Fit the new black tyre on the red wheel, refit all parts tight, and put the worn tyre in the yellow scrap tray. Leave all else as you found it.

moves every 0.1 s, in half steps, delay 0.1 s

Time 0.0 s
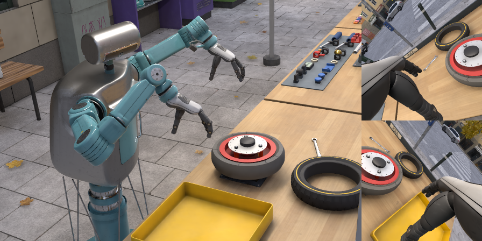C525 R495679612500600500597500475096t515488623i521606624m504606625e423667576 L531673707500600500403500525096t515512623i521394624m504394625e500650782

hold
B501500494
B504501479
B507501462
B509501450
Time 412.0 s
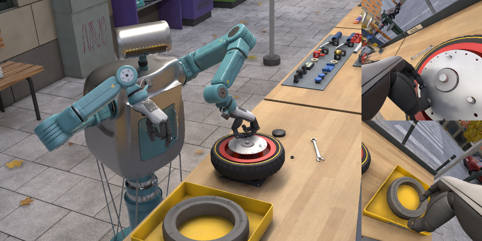C525 R469679601500600500572499430031t516515624i515579626m506544574e390662594 L544718666500600500401500489004t518468606i519442607m506457573e549638722

L503500499500616500500t500495498i500504499m500500497
L503500499502618501500i500503499m500500497e541514607
L503500499499616502500m500500497
L503500499499610502500i501504499m500500497e529532601
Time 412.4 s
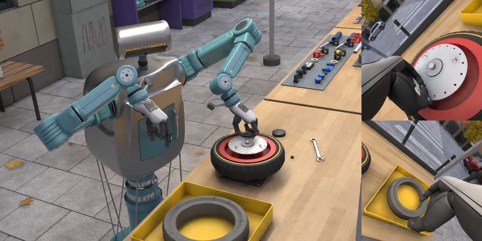C525 R469679601500600500572500430031t516515624i515579626m506544574e390662594 L545718666500600500427500568002t518466606i518442607m506456569e557641743

L503500499500602500500i501504498m500500497
L502500496500590500500m500500497
L501500498499578502500
L502500496499572502500m500500497e516540525
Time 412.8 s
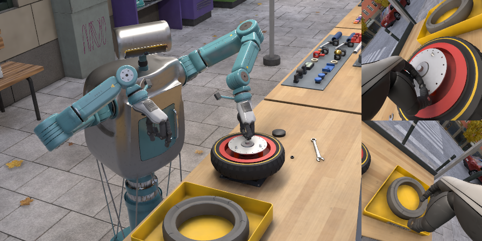C525 R469679601500600500572499430031t516515624i515579626m506544574e390662594 L545718666501600501486500599002t518466606i519442607m506456565e561646756

L502500496499570502500e525570514
Re498500499 L502500496499572502500e527588506
L501500498500576500500m500499499e523586492
L501500498500586500500e517586468
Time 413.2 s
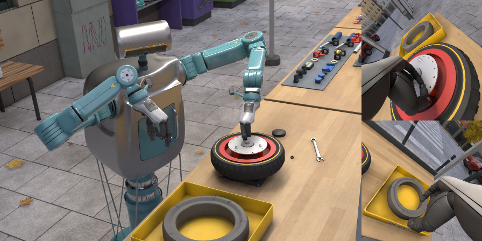C525 R469679601500600500572499430031t516515624i515579626m506544574e390662594 L544718665501600500538500592002t518466606i519442607m506456563e566662757

L501500498502600501500
L499500497502612501500
L498500499500618500500
L498502499502618501500
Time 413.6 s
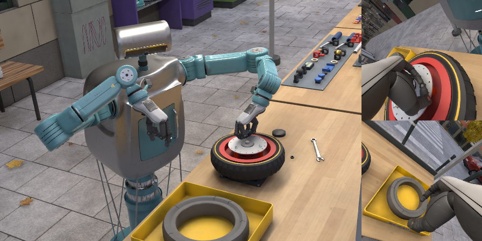C525 R469679601500600500572499430031t516515624i515579626m506544574e390662594 L544718665501600499592499538002t518466606i519442608m506455563e566673741

L497502501502618501500e474498390
L497502501502618501500
L497500501503618499500e459484404
L497500501501618498500e455456416
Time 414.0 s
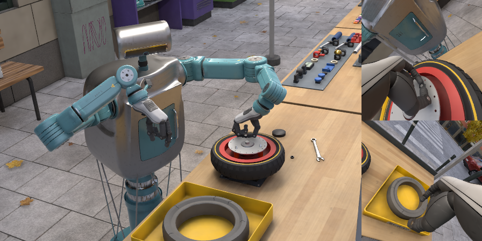C525 R469679601500600500572499430031t516515624i515579626m506544574e390662594 L543718665499600499589500455002t518466606i519442607m506455563e560672720

L499500502502618496500e450428429
L501500503502592496500e461442451
L502498501504546497500
L502500501503514499500
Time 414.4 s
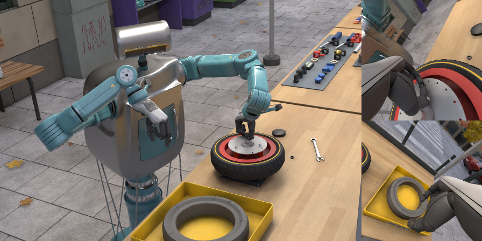C525 R469679601500600500572499430031t516515624i515579626m506544574e390662594 L543718665500600500546500411002t518466606i519442607m506455563e552662710

Lt499499500i500504498m500500501
Lm500500502
L500500500500498500500t500499500i500502499m500500501
L501500498500496500500t500500499i501500500m500500499
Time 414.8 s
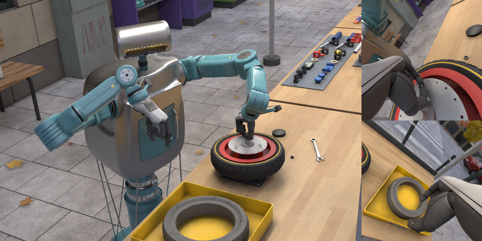C525 R469679601500600500572499430031t516515624i515579626m506544574e390662594 L543718666500600500545500411002t517466606i518442607m506455564e552662710

L501500498500470500500t500501499i500499500
L501500498500424500500t500502500i500498500e520502529
L503500499500392500500t501502500i500498500
L504500497500382500500t501503500i500497500e538496576
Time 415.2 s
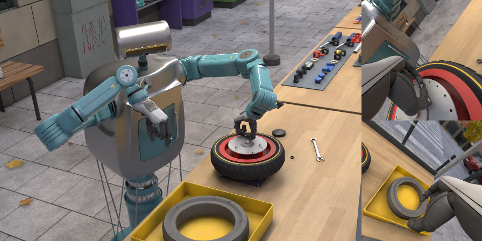C525 R469679601500600500572499430031t516515624i515579626m506544574e390662594 L544718665501600500581500441005t518468606i518439608m506455563e556663716

L502500496500380500500t500502500i500497500
L503498499499380502500e534486603
L504498502497380501500m500501503
L504500502498380499500i499499500m500501506e515472609
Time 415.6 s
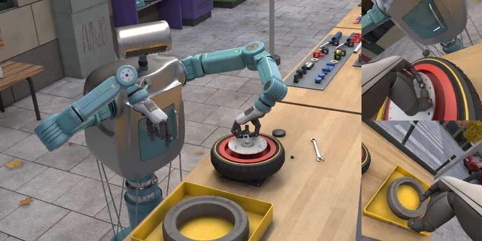C525 R469679601500600500572499430031t516515624i515579626m506544574e390662594 L544718665501600500597499525009t518470606i518437608m506456563e563660737

L502500501499384502500
L502500501497390501500m500500506e490450577
L502500501497400501500m500500506
L499498502497424501500
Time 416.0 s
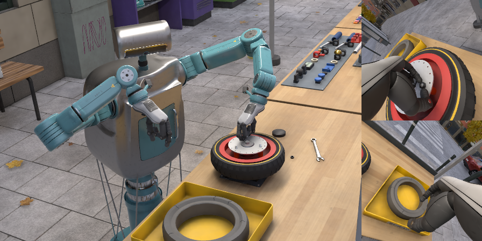C525 R469679601500600500572500430031t516515624i515579626m506544574e390662594 L545718665501600500548499588008t518470606i518436608m506457571e562650753

L500498500499444502500e469432503
L500500500500452500500t500500501
L500500500500454500500m500500501e457428479
L499500502500454500500e471454486
